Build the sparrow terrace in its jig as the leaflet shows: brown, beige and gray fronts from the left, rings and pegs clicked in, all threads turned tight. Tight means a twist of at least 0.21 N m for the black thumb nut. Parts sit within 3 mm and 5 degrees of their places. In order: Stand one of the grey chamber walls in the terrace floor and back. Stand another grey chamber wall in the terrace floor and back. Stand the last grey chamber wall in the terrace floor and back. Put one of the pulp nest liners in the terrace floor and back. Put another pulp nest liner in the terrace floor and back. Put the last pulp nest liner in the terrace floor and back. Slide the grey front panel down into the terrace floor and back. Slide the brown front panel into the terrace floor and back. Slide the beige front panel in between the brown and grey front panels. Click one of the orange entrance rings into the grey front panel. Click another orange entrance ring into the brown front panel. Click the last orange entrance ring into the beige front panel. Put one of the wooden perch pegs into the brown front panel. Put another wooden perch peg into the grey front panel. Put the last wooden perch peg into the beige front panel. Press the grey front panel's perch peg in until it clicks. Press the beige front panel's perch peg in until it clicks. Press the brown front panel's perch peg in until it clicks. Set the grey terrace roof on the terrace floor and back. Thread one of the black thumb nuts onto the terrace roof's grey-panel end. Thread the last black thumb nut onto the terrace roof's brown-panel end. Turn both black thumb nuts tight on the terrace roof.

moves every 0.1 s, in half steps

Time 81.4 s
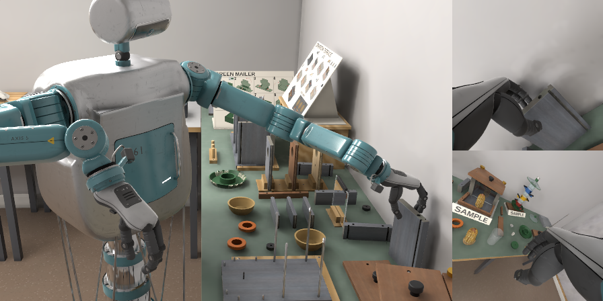C521 R465623433500600500577500436035t515521625i522572625m504572625e373577442 L624656541527596505405527483041t515481625i521425625m504425625e545612594

L500530500
L500530500e497504494
L500528500
L500516500
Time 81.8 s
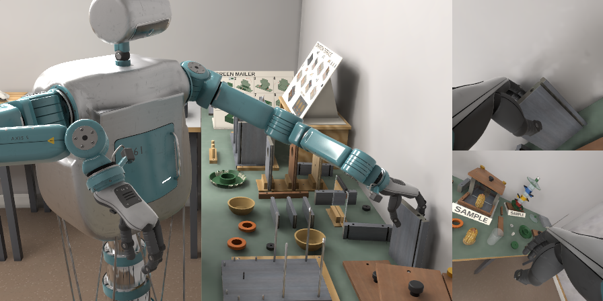C521 R465623433500600500577500436035t515521625i522572625m504572625e373577442 L624662541527596505405527483041t515481625i521425625m504425625e544614593

L500508500
hold
hold
hold
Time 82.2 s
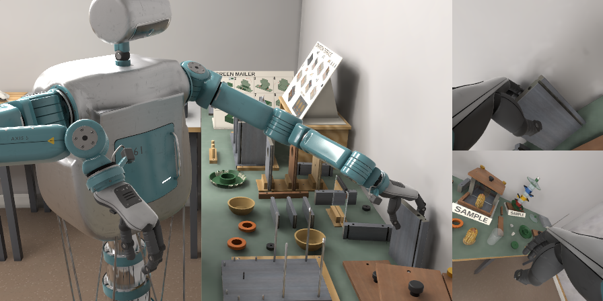C521 R465623433500600500577500436035t515521625i522572625m504572625e373577442 L624663541527596505405527483041t515481625i521425625m504425625e544614593

hold
hold
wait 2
Lt500497500i500501500m500502500
Lt500494500i500505500m500505500
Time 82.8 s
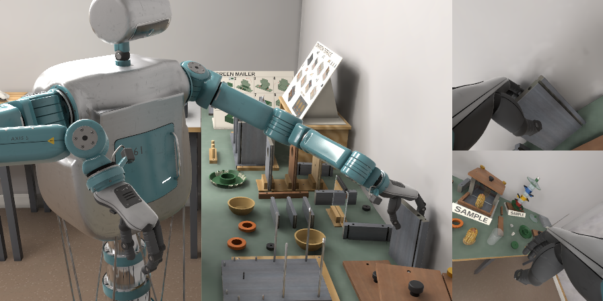C521 R465623433500600500577500436035t515521625i522572625m504572625e373577442 L624663541527596505405527483041t515481625i521425625m504425625e544614593

hold
Lt500495500i500505500m500505500
Lt500495500i500505500m500505500
Lt500495500i500505500m500505500
